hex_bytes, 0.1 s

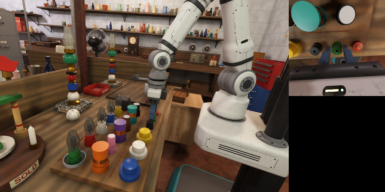R 61 284 559, 0 100 0, 20 0 98, 34. Camera 340, 3 35 94, 100 -9 0

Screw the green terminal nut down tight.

8008008007FD802566B0B
